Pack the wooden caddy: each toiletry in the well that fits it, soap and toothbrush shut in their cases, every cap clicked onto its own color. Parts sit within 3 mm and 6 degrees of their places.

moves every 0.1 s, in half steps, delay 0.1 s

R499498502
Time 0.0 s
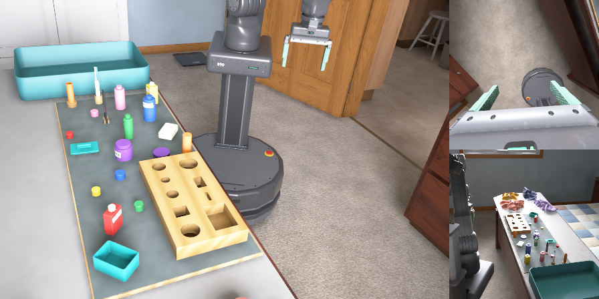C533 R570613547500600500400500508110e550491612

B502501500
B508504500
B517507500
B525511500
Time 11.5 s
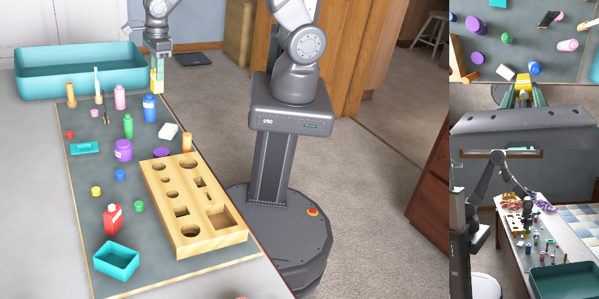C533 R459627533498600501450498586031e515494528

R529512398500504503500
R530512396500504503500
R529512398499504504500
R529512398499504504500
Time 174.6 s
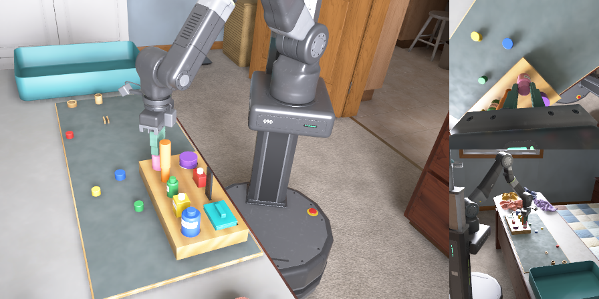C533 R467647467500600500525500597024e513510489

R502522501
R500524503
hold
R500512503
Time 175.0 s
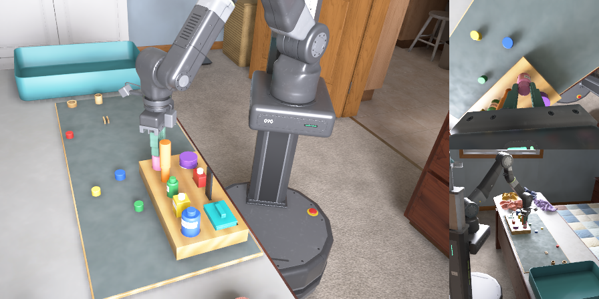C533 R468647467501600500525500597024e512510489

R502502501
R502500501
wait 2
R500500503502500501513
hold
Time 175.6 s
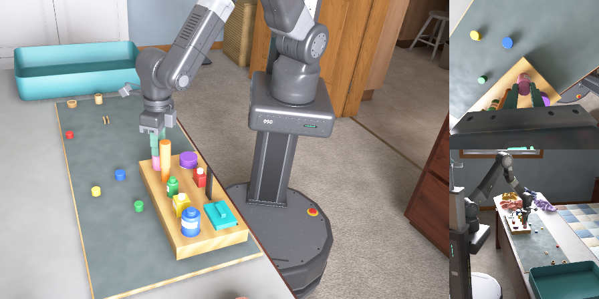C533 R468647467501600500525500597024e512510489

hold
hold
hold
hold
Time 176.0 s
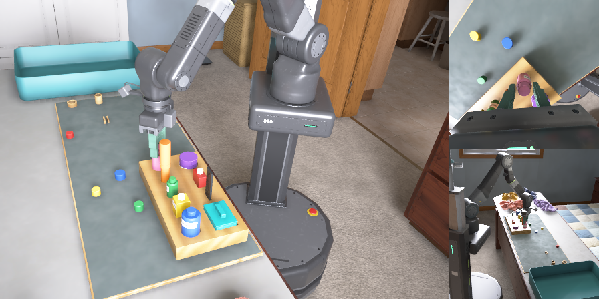C533 R467647467501600501525499597037e512510489

R502488501
R499470502
R480462515
R447470533
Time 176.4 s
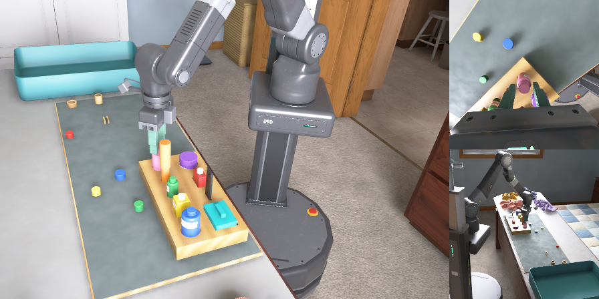C533 R466642468500600501525499597037e513508492

R424490549
R416508553
R416518553499500502500
R416522553
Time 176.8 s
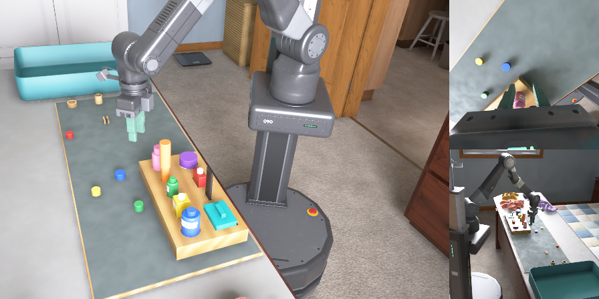C533 R448643479500600500525500597037e502512498

R414522552
R414522552
R416522553
R416522553
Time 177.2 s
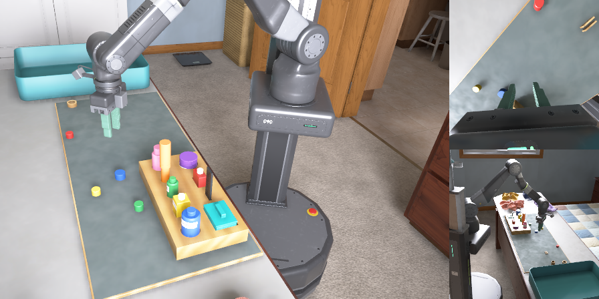C533 R428648490500600500525500597037e490521503

R416524553
R416524553
R414522552
R414522552
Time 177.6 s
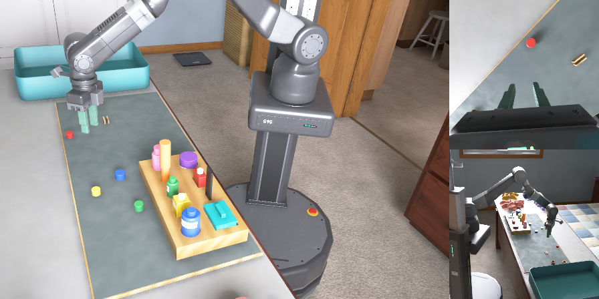C533 R409653502500600500525500597037e478533510

R425524547
R442524537
R461518524
R478514514
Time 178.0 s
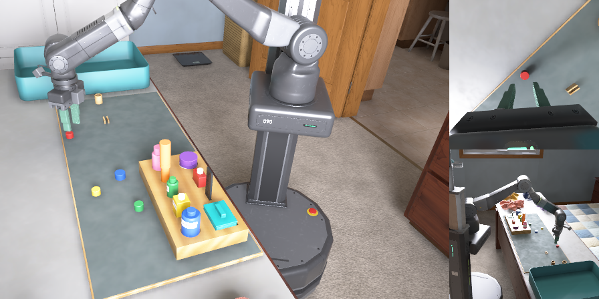C533 R396659510500600500525500597037e470544514

R490510507
R497506505
R499504502
hold
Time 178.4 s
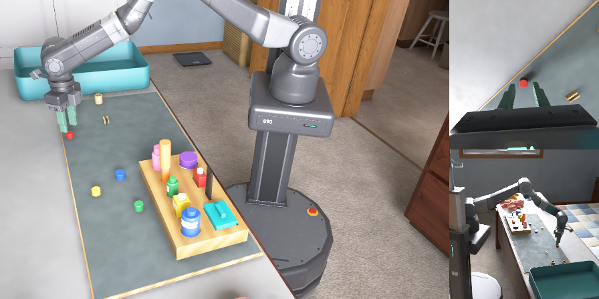C533 R394661511500600500525500597037e469546515

hold
hold
R500512500
R501528498
R501532498
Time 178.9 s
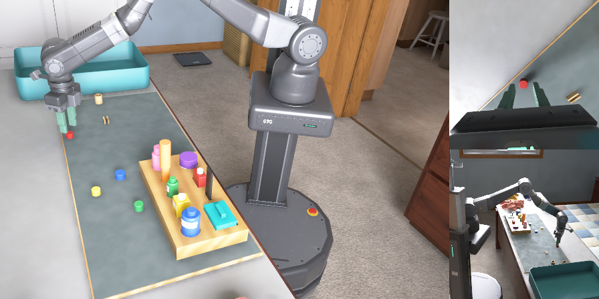C533 R394663511500600500525500597037e468549514

R503524500
R502512501
R502502501
hold
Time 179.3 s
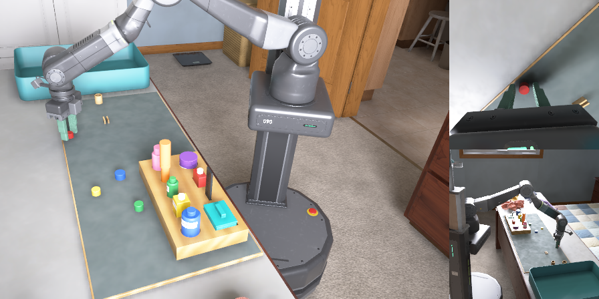C533 R394667511500600500525500597037e467551514

R503498500500500500473
hold
hold
hold
hold
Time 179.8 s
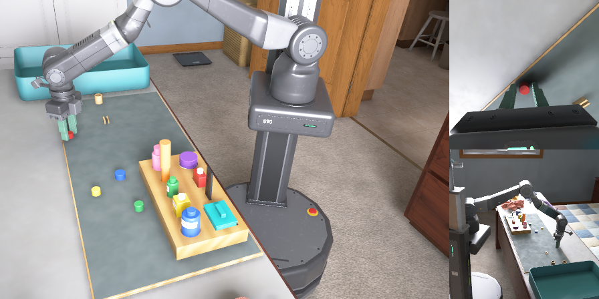C533 R394667510500600500525500597021e467551514

hold
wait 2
R502474501
R502446501
R502418501
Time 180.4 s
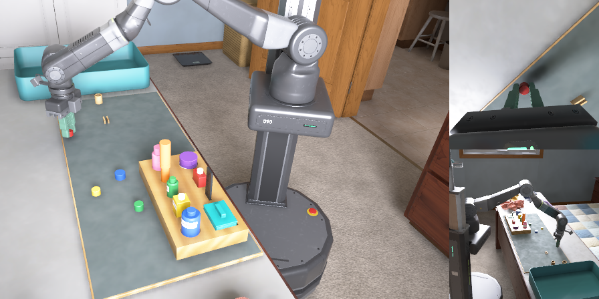C533 R394662510500600500525500597021e468547514

R503402500
R511394495
R525398489
R547412475
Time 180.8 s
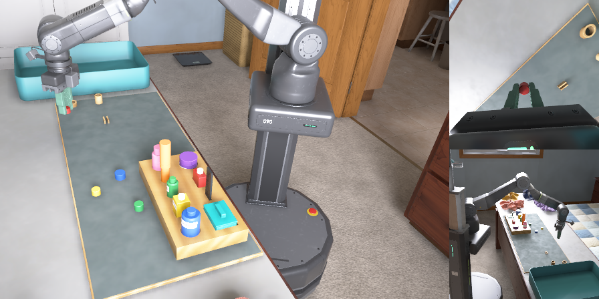C533 R396640509500600500525500597021e476533516

R567428464
R583452456
R589468451
R592478450500500500500
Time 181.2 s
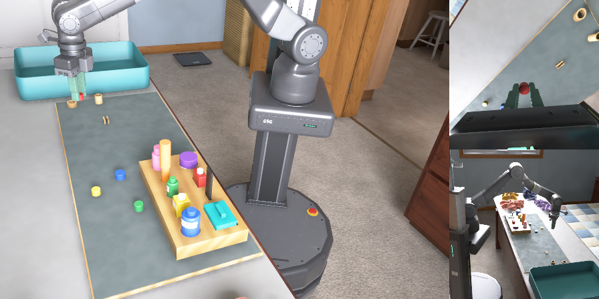C533 R413629500499600500525500597021e489518512

R592480450500500503500
R593480448501500506500
R595478450501500506500
R594478451501500506500
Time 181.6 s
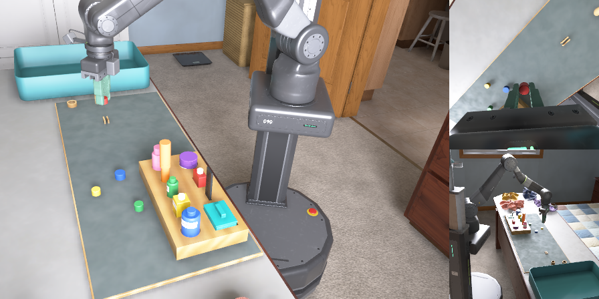C533 R433625489496600501525500597021e504506508

R592480450501500506500
R592480450501500506500
R592480450501500506500
R592480450501500506500
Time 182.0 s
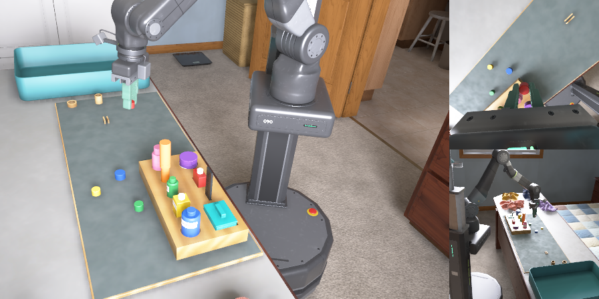C533 R453620478491600502525500597021e519498505

R592480450501500506500
R592478450501500506500
R592480450501500506500
R594480451501500506500
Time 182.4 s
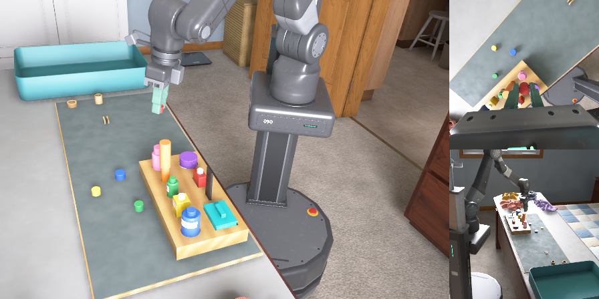C533 R473616466486599503525500597021e533493504

R591486452501500506500
R590506453502500504500
R580530456502500504500
R556564469502500504500
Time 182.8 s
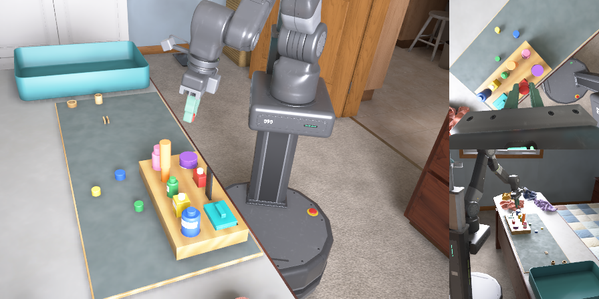C533 R492618456482598505525500597021e543492500

R532590483499500504500
R515600493
R506596499
R500576503
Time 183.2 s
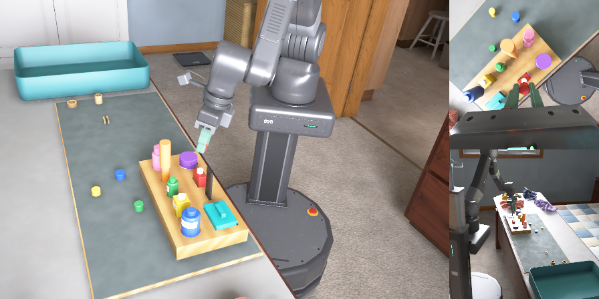C533 R496638453480598505526500597021e539501484

R500552503
R500524503
R502506501
hold
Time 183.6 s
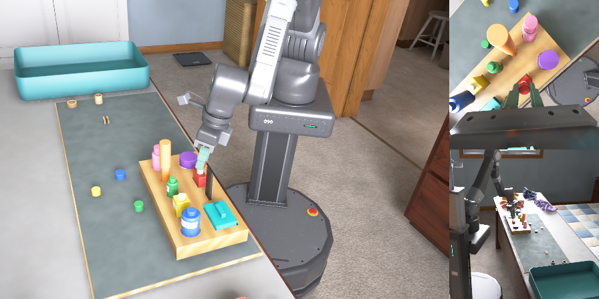C533 R496645453480598505525500597021e537506479

hold
hold
R500498503
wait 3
R502504501
R502508501
R500510500
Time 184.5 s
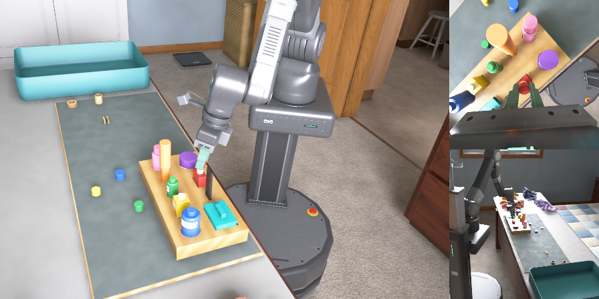C533 R496646454480598505526500597021e536506478

R500508500
R499504502
R498500503501500498500
R498502503498500489500
